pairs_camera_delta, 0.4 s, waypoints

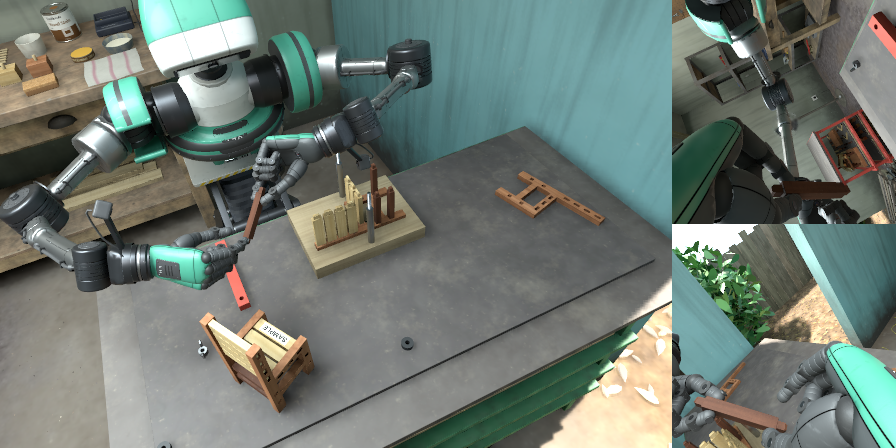R -176 23 789, 64 -36 68, 77 39 -51, 15, tips 15 25 124, 15 68 126, 7 43 74, -10 40 66, -22 39 60. L -131 -49 811, -52 82 -24, 79 35 -51, 1, tips 15 -35 125, 16 -58 126, 7 -45 63, -10 -42 56, -22 -42 51. Base. Camera 843, -9 -67 -74

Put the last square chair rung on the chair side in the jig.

R: position x=-53 y=+49 z=-12 rotation rx=-17.5 ry=-10.2 rz=+12.2 grip=-1 thumb thumb_x=+0 thumb_y=+0 thumb_z=+0 index index_x=+0 index_y=+0 index_z=+0 middle middle_x=+0 middle_y=+0 middle_z=+0 ring ring_x=+0 ring_y=+0 ring_z=-1 little little_x=+0 little_y=+0 little_z=+0 | L: position x=+74 y=-102 z=+37 rotation rx=+13.7 ry=+12.7 rz=+0.5 grip=-1 thumb thumb_x=+1 thumb_y=-14 thumb_z=-5 index index_x=+2 index_y=+13 index_z=-5 middle middle_x=+0 middle_y=+1 middle_z=+1 ring ring_x=+0 ring_y=+0 ring_z=+0 little little_x=+1 little_y=+0 little_z=+0 | base forward=+0 left=+0 turn_left=+0.0
